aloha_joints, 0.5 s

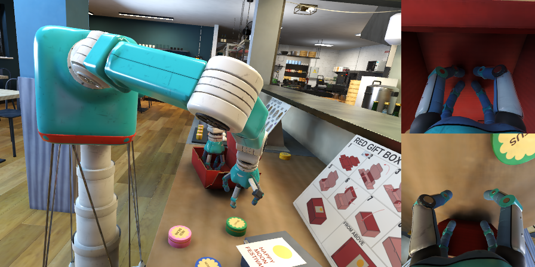R joints 62 68 -85 107 83 -43 -81, 439 -261 810, 15 33 -93, -68 71 14, 77, tips 0 -45 123, 45 0 123, 0 45 123, -45 0 123. L joints 85 17 -104 75 91 -59 -62, 456 37 771, 3 2 -100, 74 68 3, 25, tips 0 21 120, 17 0 119, 0 -17 119, -17 0 119. Torso joints 446. Base. Camera 87 -877 1180, 30 92 -26, 95 -29 10
[1.489, 0.305, -1.814, 1.304, 1.583, -1.033, -1.089, 0.20, 0.000, 0.021, 0.120, 0.017, 0.000, 0.119, 0.000, -0.017, 0.119, -0.017, 0.000, 0.119, 1.090, 1.193, -1.491, 1.868, 1.450, -0.757, -1.417, 0.61, 0.000, -0.045, 0.123, 0.045, 0.000, 0.123, 0.000, 0.045, 0.123, -0.045, 0.000, 0.123, 0.446, 0.000, 0.000, 0.000]

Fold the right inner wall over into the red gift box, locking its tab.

[1.462, 0.289, -1.820, 1.277, 1.587, -1.021, -1.110, 0.30, 0.000, 0.026, 0.123, 0.025, 0.000, 0.123, 0.000, -0.026, 0.123, -0.026, 0.000, 0.123, 1.125, 1.116, -1.458, 1.886, 1.457, -0.749, -1.334, 0.61, 0.000, -0.046, 0.123, 0.045, 0.000, 0.123, 0.000, 0.046, 0.123, -0.046, 0.000, 0.123, 0.445, 0.000, 0.000, 0.000]
